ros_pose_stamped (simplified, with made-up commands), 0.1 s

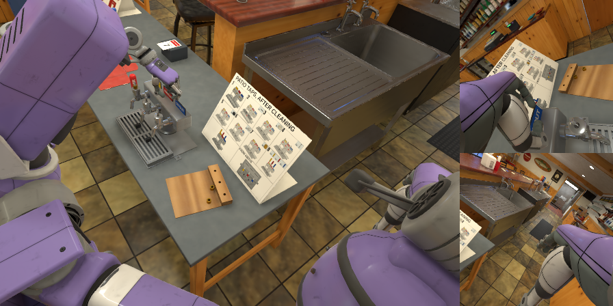R 498 -453 521, 21 7 -97, 97 12 22, 96, tips 15 -12 123, 21 106 124, 4 106 125, -12 107 122. L 515 276 234, 7 -7 -100, -52 85 -9, 15, tips 17 -26 107, 17 -68 108, 6 -43 74, -10 -40 66. Base. Camera 147 -443 857, 47 47 -75, 78 -61 10
right_pose: {position: {x: 0.4979, y: -0.4532, z: 0.5209}, orientation: {x: 0.657, y: 0.746, z: 0.097, w: 0.057}}
right_gripper: {position: 0.0960}
right_thumb: {thumb_x: 0.0150, thumb_y: -0.0121, thumb_z: 0.1230}
right_index: {index_x: 0.0211, index_y: 0.1057, index_z: 0.1242}
right_middle: {middle_x: 0.0040, middle_y: 0.1064, middle_z: 0.1253}
right_ring: {ring_x: -0.0125, ring_y: 0.1067, ring_z: 0.1216}
left_pose: {position: {x: 0.5149, y: 0.2763, z: 0.2336}, orientation: {x: -0.273, y: 0.961, z: -0.042, w: 0.022}}
left_gripper: {position: 0.0146}
left_thumb: {thumb_x: 0.0175, thumb_y: -0.0263, thumb_z: 0.1067}
left_index: {index_x: 0.0173, index_y: -0.0683, index_z: 0.1078}
left_middle: {middle_x: 0.0062, middle_y: -0.0434, middle_z: 0.0739}
left_ring: {ring_x: -0.0097, ring_y: -0.0402, ring_z: 0.0659}
base: {forward: 0.0000, left: 0.0000, turn_left: 0.000}

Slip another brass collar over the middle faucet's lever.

right_pose: {position: {x: 0.4980, y: -0.4529, z: 0.5219}, orientation: {x: 0.656, y: 0.746, z: 0.097, w: 0.057}}
left_pose: {position: {x: 0.5188, y: 0.2102, z: 0.2226}, orientation: {x: -0.188, y: 0.981, z: -0.045, w: 0.014}}
left_middle: {middle_x: 0.0062, middle_y: -0.0434, middle_z: 0.0741}
left_ring: {ring_x: -0.0097, ring_y: -0.0402, ring_z: 0.0660}
base: {forward: 0.0000, left: 0.0001, turn_left: 0.000}
